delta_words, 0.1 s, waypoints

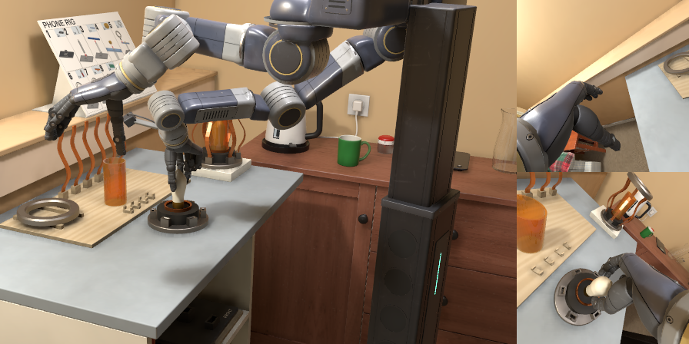R -174 530 1470, 0 100 1, 26 -1 97, 46, tips 15 16 124, 24 77 125, 6 77 125, -10 40 64, -22 40 57. L -283 315 1071, -20 98 2, 97 20 -11, 96, tips 15 12 123, 21 -106 124, 4 -106 125, -13 -107 122, -28 -104 102. Base. Camera 637, 1 32 95, 100 -4 0

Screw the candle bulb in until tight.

R down 1 away 1 ccw 12 open 1t500499500i500499500m500500500r500500500l500500500 L right 1 tipaway 0 B500500500
